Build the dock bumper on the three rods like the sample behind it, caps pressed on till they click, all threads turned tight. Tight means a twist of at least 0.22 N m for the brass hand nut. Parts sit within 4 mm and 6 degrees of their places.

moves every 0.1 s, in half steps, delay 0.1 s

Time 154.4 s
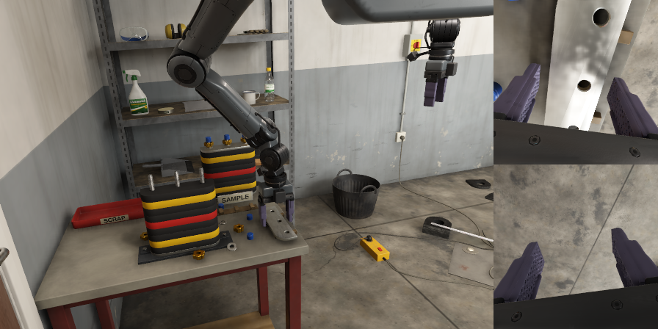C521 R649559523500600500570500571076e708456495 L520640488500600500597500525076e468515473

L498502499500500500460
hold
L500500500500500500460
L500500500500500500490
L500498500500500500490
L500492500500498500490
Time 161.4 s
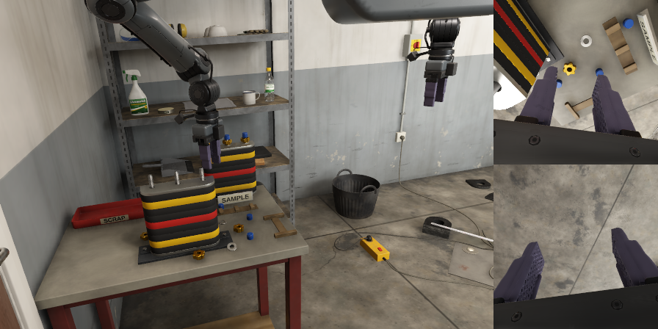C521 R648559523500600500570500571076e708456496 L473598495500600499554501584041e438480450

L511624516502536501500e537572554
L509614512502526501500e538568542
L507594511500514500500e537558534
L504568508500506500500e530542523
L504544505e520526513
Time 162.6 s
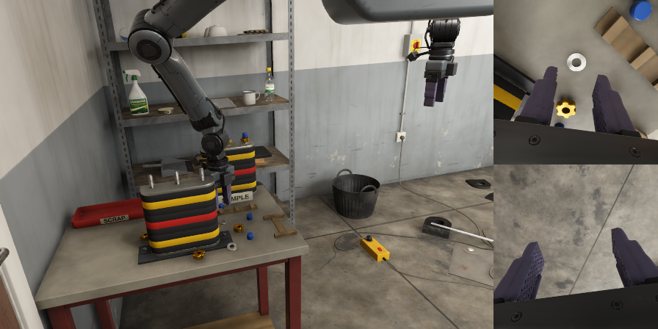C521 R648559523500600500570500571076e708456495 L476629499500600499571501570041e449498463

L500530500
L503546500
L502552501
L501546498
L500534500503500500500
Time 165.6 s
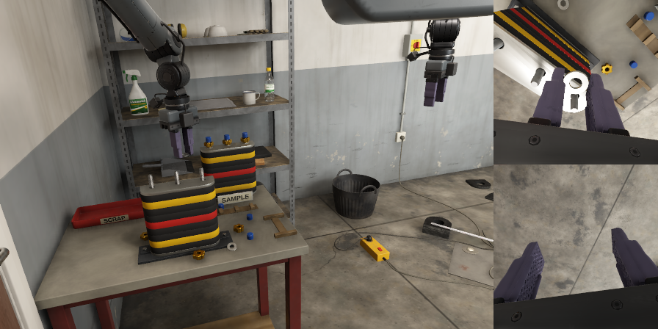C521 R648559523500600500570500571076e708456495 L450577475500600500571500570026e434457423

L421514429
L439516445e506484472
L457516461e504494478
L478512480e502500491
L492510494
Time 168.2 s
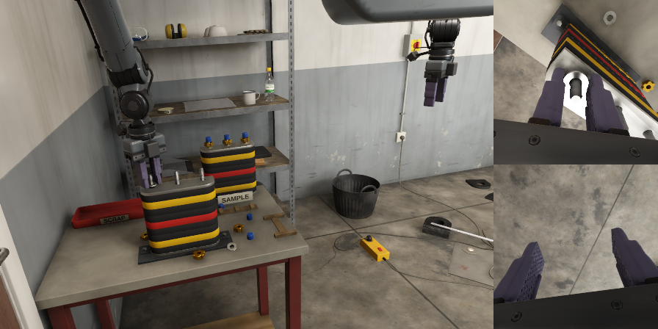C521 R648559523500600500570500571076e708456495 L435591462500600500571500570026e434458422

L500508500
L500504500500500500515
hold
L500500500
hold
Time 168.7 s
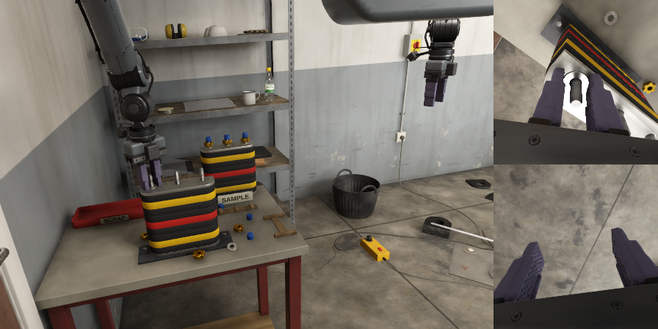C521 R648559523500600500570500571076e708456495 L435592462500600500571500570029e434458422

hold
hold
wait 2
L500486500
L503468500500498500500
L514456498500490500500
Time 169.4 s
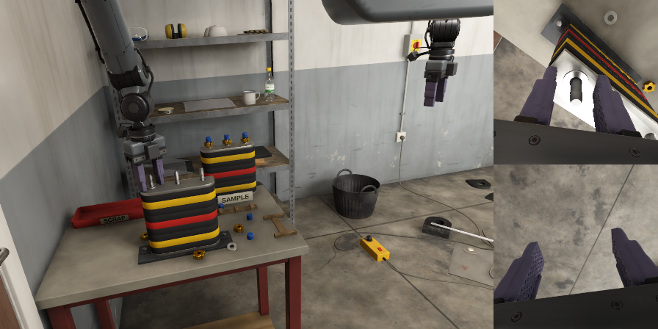C521 R649559523500600500570500571076e708456495 L435590462500600500571500570041e434456420

L529450495498478499500
L552452492498460496500
L574462489496440495500
L599480486498424493500
L613494484498414493500e501506488
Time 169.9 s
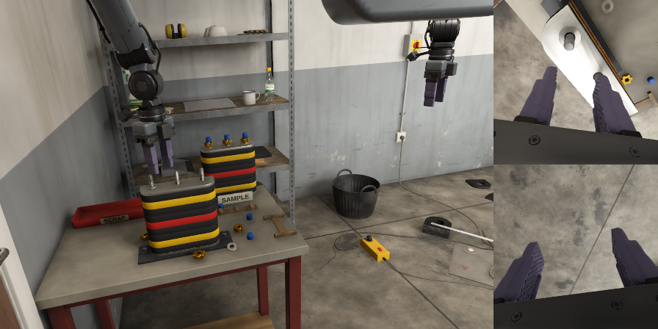C521 R648559523500600500570500571076e708456495 L449578460503600499540500592041e436451414

L620500482499408492500
L619502486500406490500
L609510486500406490500
L597520489505406491500
L573542494506406492500
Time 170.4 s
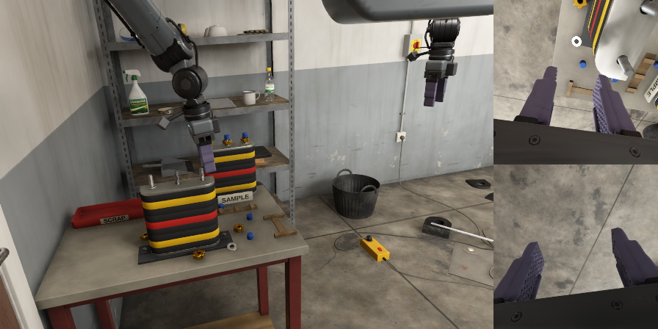C521 R648559523500600500570500571076e708456495 L480579456510599505454500589041e435456417

L551566496506406492500
L526590500506406495500
L506606502508406496500
L498614503510406497500
L495614504510410500500
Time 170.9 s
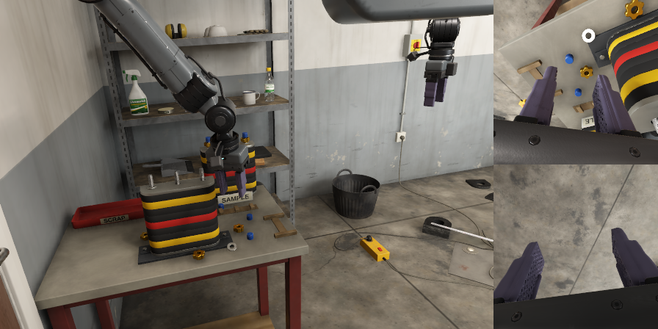C521 R648559523500600500570500571076e708456496 L490602455503598519402500519041e436479437

L496602502509418502500
L496586502507430501500
L496562502504450501500
L497538500502468501500
L497518500502484501500
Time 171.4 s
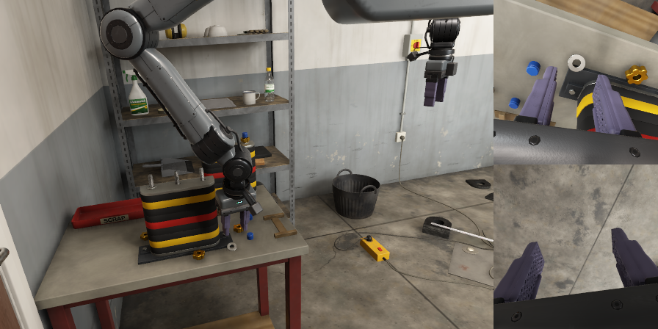C521 R649559523500600500570500571076e708456495 L489626455489597523410500456041e445499444

hold
L500500500
hold
hold
L496508505509506505500
L493518512518514509500
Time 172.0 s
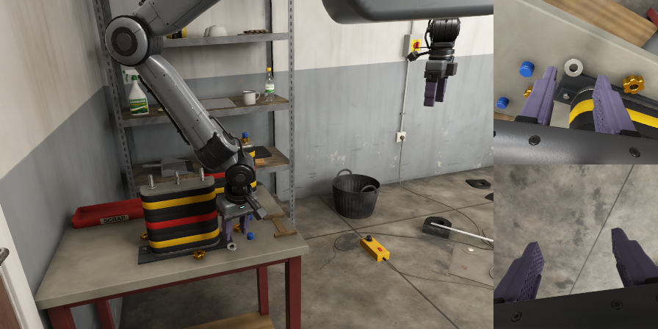C521 R648559523500600500570500571076e708456495 L488628456487596524412500453041e446501444

L491530518529520512500e531554489
L488538526535524514500e543568483
L488536521529518512500
L490530523518512506500
L492524519508506503500
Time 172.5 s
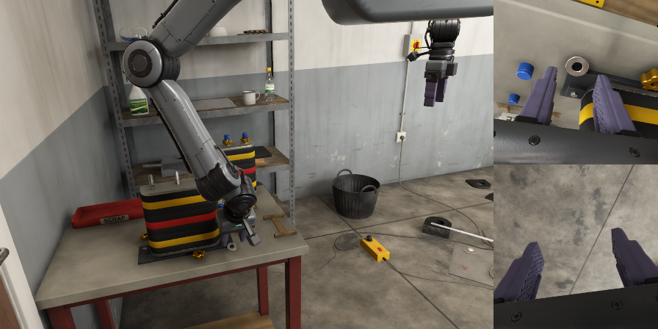C521 R649559523500600500570500571076e708456495 L486636461484586549405500468041e455515442

L494520511
L498514506
L499508504500500500460
hold
hold
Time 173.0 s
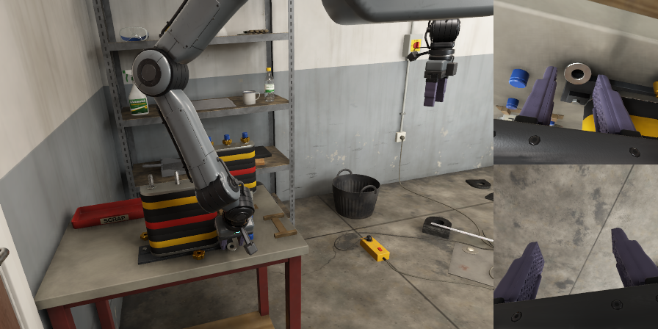C521 R648559523500600500570500571076e708456495 L485640464484585551405500470041e457517442

hold
hold
hold
hold
L502492497
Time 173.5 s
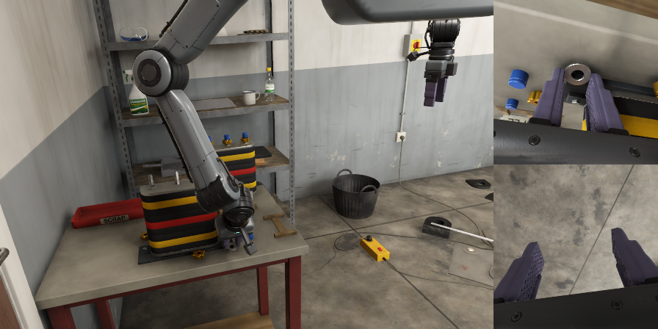C521 R648559523500600500570500571076e708456495 L485640464484585551405500470026e457517442

L505482491
L504464485e479478484
L505444484498500499500e469464478
L503420482494500498500e457446484
L503400487494500498500e449430488
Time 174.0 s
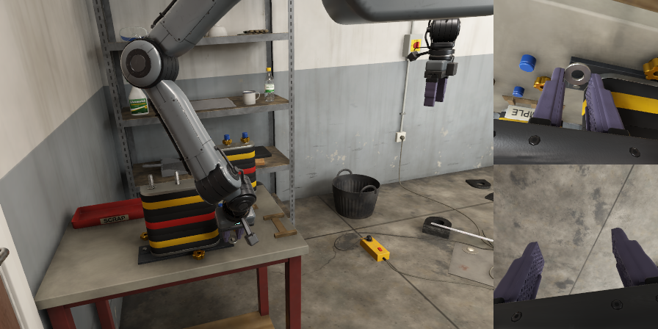C521 R649559523500600500570500571076e708456495 L486627460485586549405500470026e450509439

L501386493492500497500e448416485
L501382496490500497500
L501380498490500497500
L501380498491500495500
L496388499490500497500
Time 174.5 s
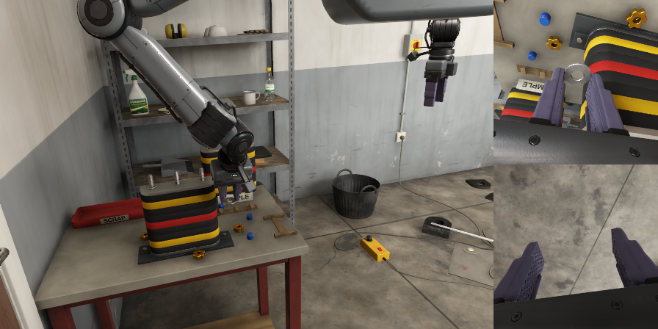C521 R648559523500600500570500571076e708456495 L486595458487591540405500470026e437482432

L485398503490500497500
L466420511489500494500
L444446517489500494500
L417476522488500496500
L399498526488500496500e512444461
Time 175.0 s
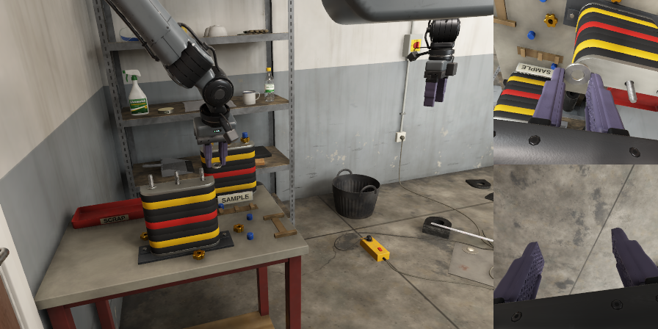C521 R648559523500600500570500571076e708456495 L474576462490594531405500470026e435450418

L395510527488500496500e508478476
L405514525490500497500
L428516520493500499500
L451516515496500499500
L474514510497500500500
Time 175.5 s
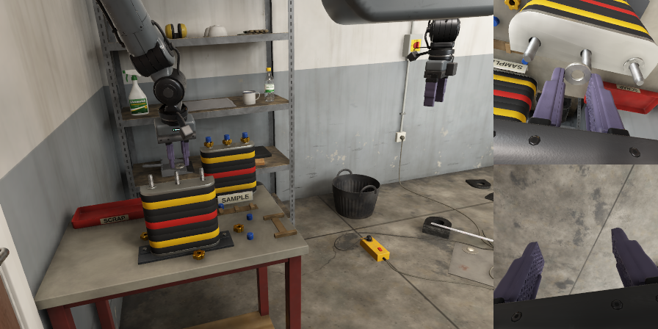C521 R648559523500600500570500571076e708456495 L452580468493597524405500470026e436448416

L490510503
hold
hold
L500502500
hold
hold
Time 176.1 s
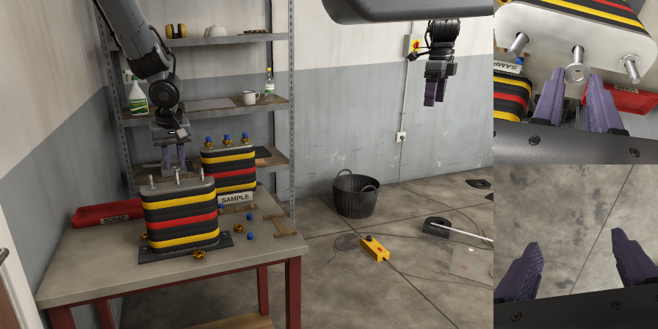C521 R648559523500600500570500571076e708456495 L450581469492597523405500470026e436449417

L500502500
L501504498
L501508498
L500510500
L500512500
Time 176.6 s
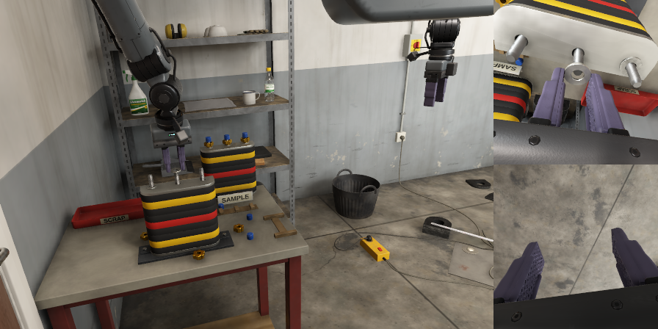C521 R648559523500600500570500571076e708456495 L451583469492597523405500470026e435450417

L498512499
L500512500
L500510500
L500510500
L500510500
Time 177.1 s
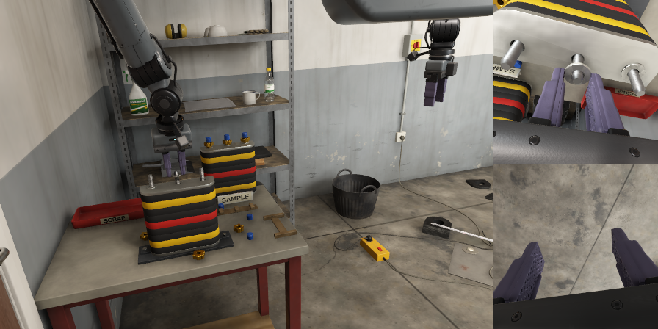C521 R648559523500600500570500571076e708456495 L451586469492597523405500470026e435453419

L500512500
L500512500
L500510500
L500510500
L500510500
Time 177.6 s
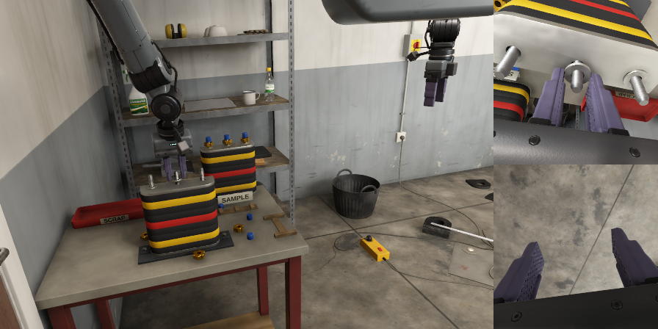C521 R648559523500600500570500571076e708456495 L450589469492597523405500470026e434455421

L500510500
L500512500
L500510500
hold
L500502500500500500515
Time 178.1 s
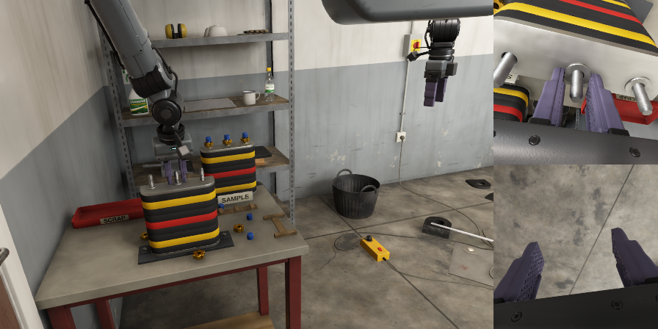C521 R648559523500600500570500571076e708456495 L451591469493597523405500470026e434457422

hold
hold
hold
hold
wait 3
L503488500
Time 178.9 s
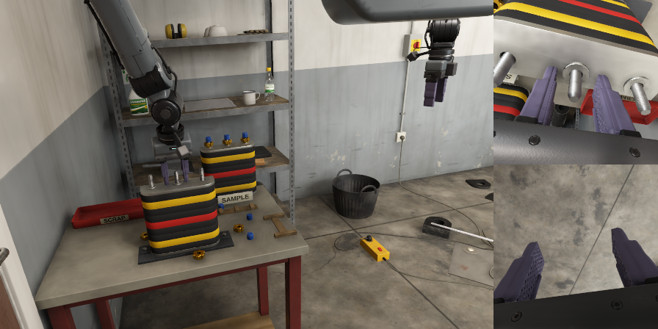C521 R648559523500600500570500571076e708456495 L450591469492597523405500470041e434457422

L503472502
L493458512498508499500
L486452522496522499500
L477454540496538499500
L468466554493554499500
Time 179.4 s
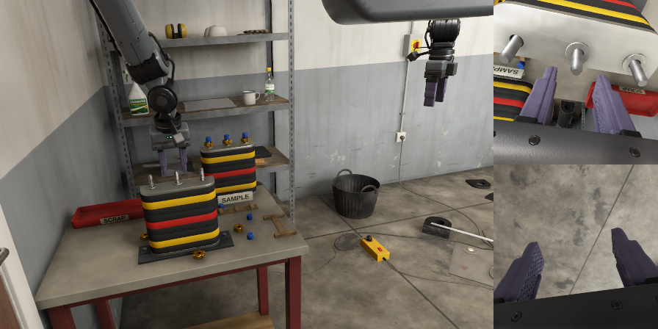C521 R648559523500600500570500571076e708456495 L449582472496597522402500481041e435450418

L462494562489570501500
L465524559486582502500
L476554544488586503500
L485576526488588506500
L491594508488588509500
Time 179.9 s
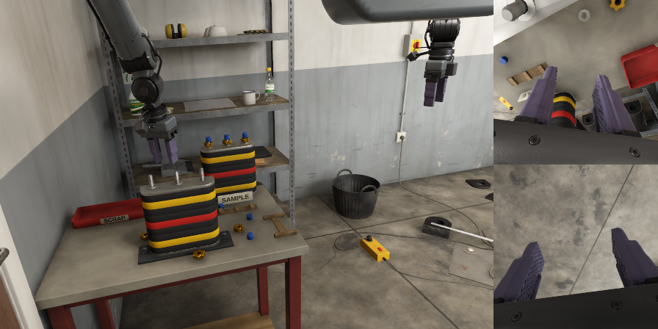C521 R648559523500600500570500571076e708456495 L440587486506599510414500551041e434464431

L497606500493586509500
L498612496494574511500
L500610497495560509500e523576556
L500598497497542508500e525566550
L497582500501526506500
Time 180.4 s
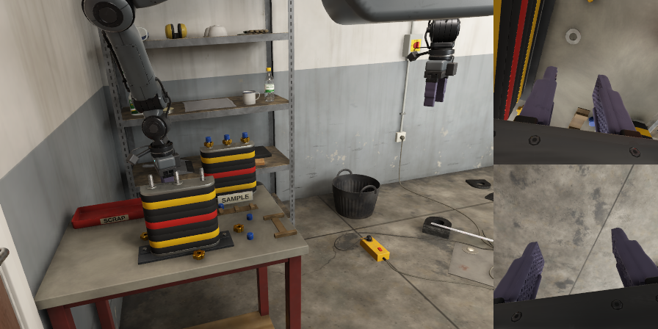C521 R649559523500600500570500571076e708456495 L439617487502600500467501594041e439486447

L497560498500512503500
L498538499
L499518502
hold
L500500500
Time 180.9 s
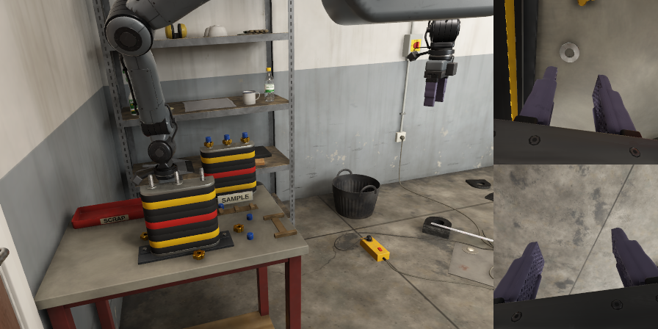C521 R648559523500600500570500571076e708456495 L439629487500600500475500597041e443493450

hold
L500502500
L496514495
L494530488
L492546484
L492554484
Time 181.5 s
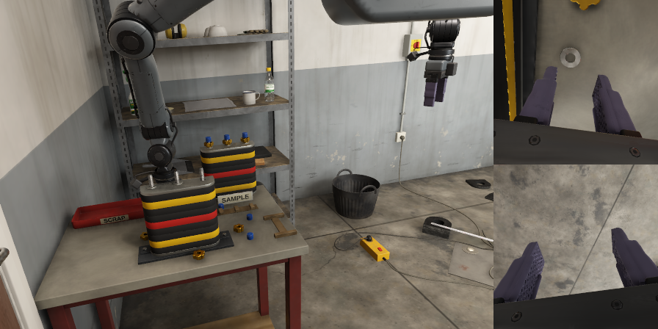C521 R648559523500600500570500571076e708456495 L438633485500600500475500597041e445498451

L495546491
L498532496
L500520500
L500512500499500502460
hold
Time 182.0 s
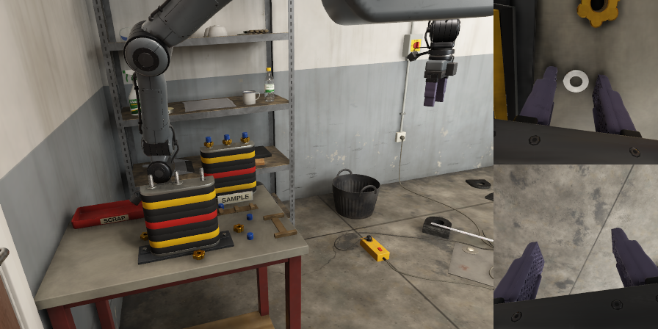C521 R648559523500600500570500571076e708456495 L437643483500600500475500597041e450505453

L497502500500500500500
hold
hold
L502502497
hold
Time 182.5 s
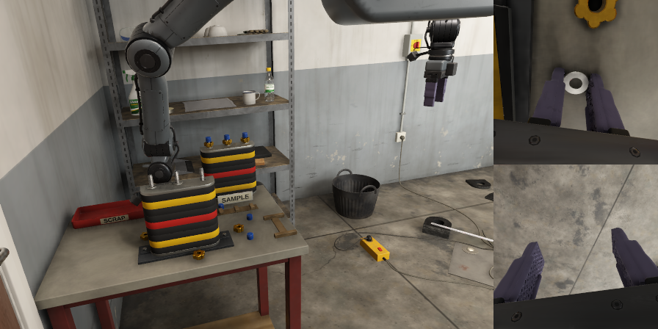C521 R648559523500600500570500571076e708456495 L437643483500600500475500597026e450505453

L501494498
L503482500
L502458507
L506436512
L510414513
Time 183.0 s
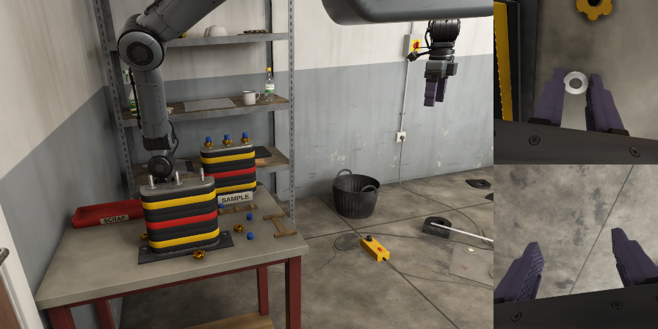C521 R648559523500600500570500571076e708456495 L438634484500600500475500597026e445498451

L514396511
L515384504
L514378498
L515376494
L516376492
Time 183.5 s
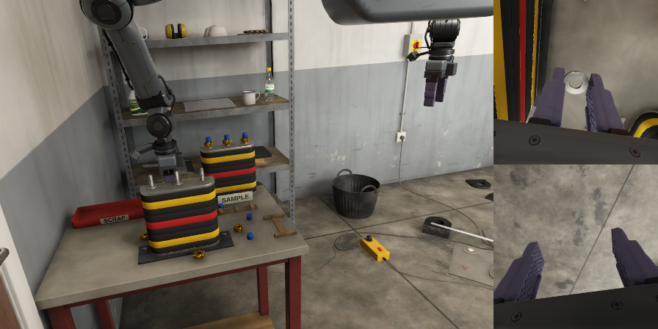C521 R648559523500600500570500571076e708456495 L442602485499600500475500597026e435474439

L520386488
L528400484
L547424476
L563452465
L575482459
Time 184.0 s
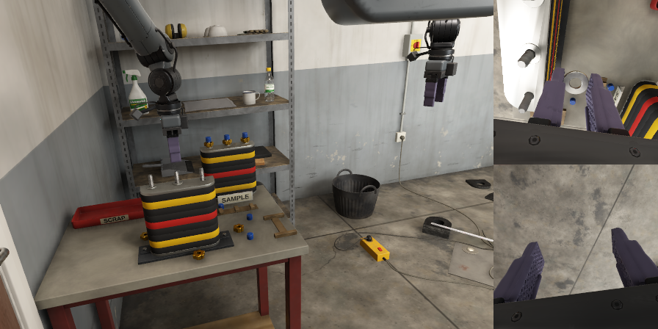C521 R648559523500600500570500571076e708456495 L452578479500600500475500597026e434459427

L579506457
L567518463
L548518474
L525514487
L509510495
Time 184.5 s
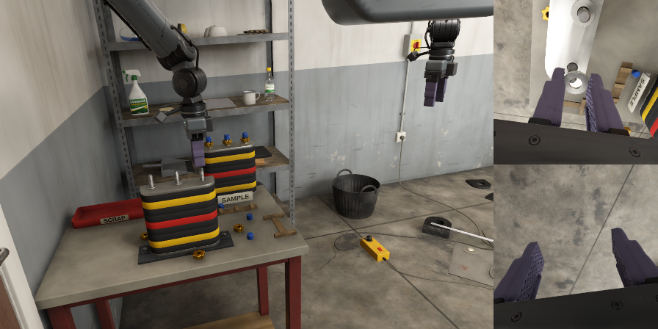C521 R648559523500600500570500571076e708456495 L468581471500600500475500597026e434460428

L501506498
hold
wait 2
L500502500
L500506500
L500508500
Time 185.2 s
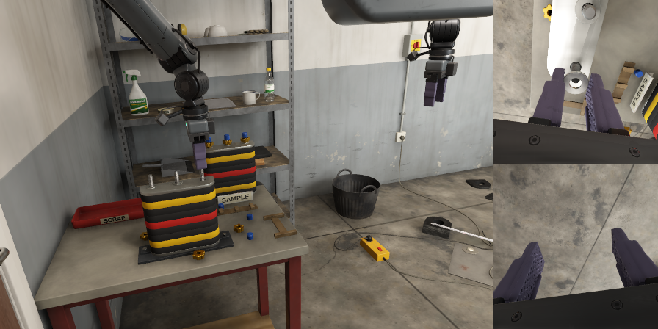C521 R648559523500600500570500571076e708456495 L468582471500600500475500597026e434461428

L500510500
L500512500
L500512500
L500510500
L500510500
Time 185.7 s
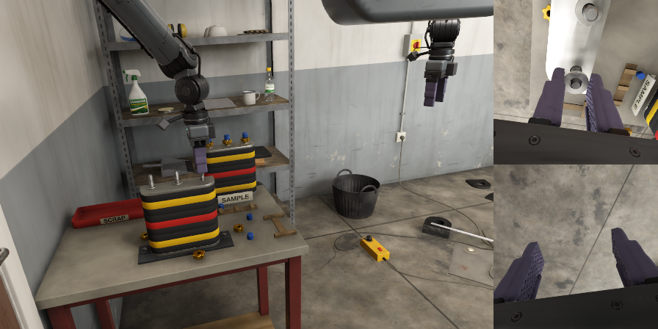C521 R648559523500600500570500571076e708456495 L468585470500600500475500597026e434463429

L500510500
L500510500
L500510500
L500512500
L500512500
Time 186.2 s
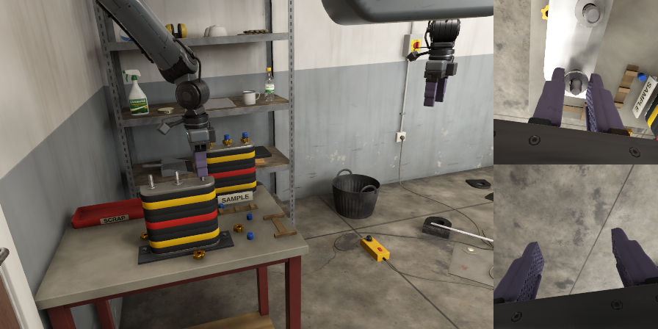C521 R648559523500600500570500571076e708456495 L468589470500600500475500597026e434465431

L500510500
L500510500
L500512500
L500512500
L500510500
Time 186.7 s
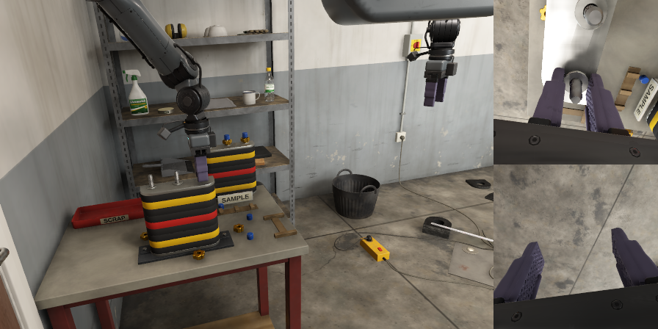C521 R648559523500600500570500571076e708456495 L468592470500600500475500597026e434467432

hold
L500502500500500500515
hold
hold
hold
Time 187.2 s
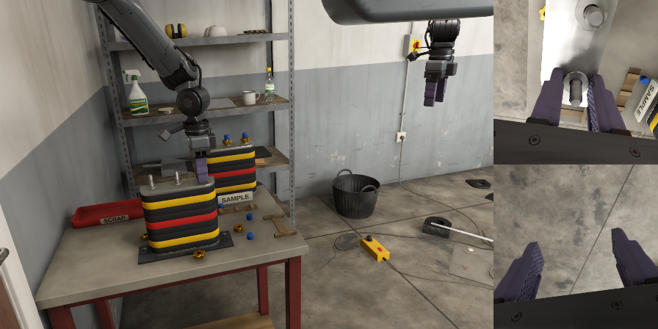C521 R648559523500600500570500571076e708456495 L468592470500600500475500597041e434467432

hold
hold
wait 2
L502486501
L503470502
L509456507500494500500
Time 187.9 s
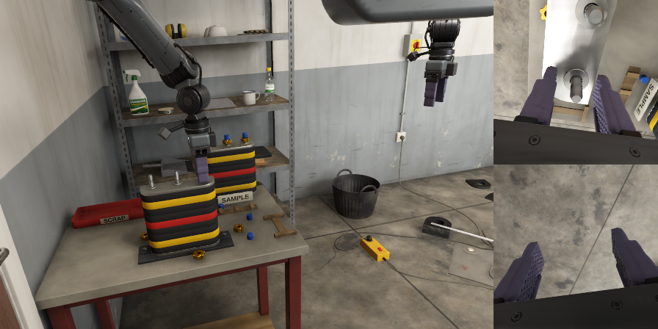C521 R649559523500600500570500571076e708456495 L468589471500600500475500597041e434465431

L519452515500488500504
L534464524500476500500
L544486532500466500500
L549526535500456500500
L547564534500448500500e512568563
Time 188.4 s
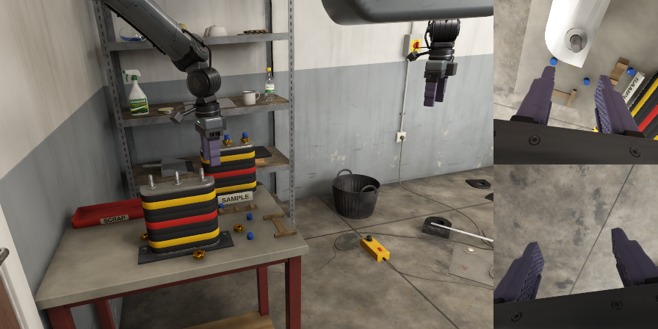C521 R648559523500600500570500571076e708456495 L478584478500600500450500587045e434470436

L540592526500446500500e518572565
L530604523500446500500e524574557
L526612515500446500500e530578546
L525612517500446500500
L523600516500452500500
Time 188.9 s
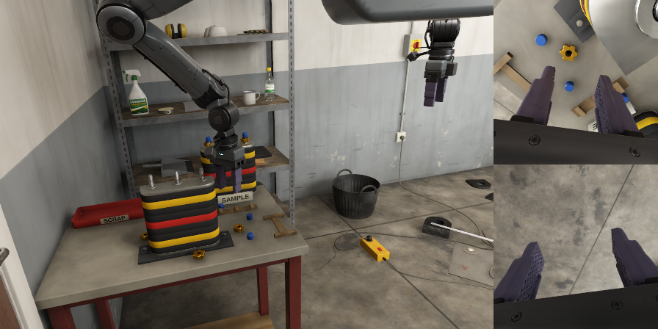C521 R648559523500600500570500571076e708456495 L487613484500600500413500550045e442491451

L519582515500460500500
L511558509502470501500
L508538506502482501500
L503518502500492500500
hold
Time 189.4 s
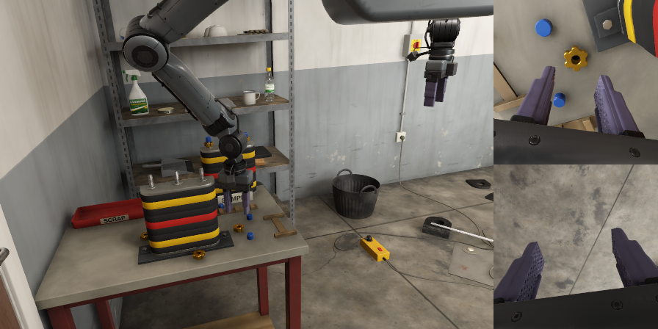C521 R649559523500600500570500571076e708456495 L490628486500600500404500527045e449502454

hold
hold
hold
L500514500
L500530500
L501546498
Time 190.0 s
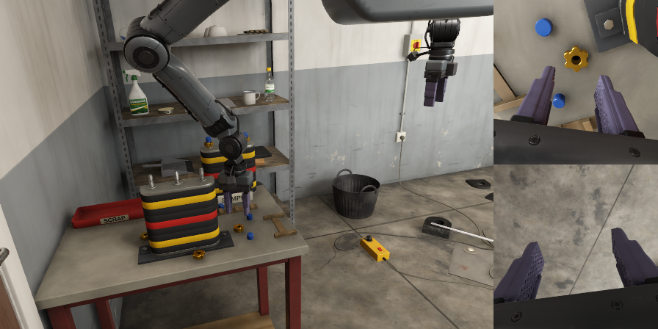C521 R648559523500600500570500571076e708456495 L490630486500600500404500527045e450504455

L500552500
L501546498e521524512
L500536500e517518511
L499522502e512512504
L498512499500500500460e506506499
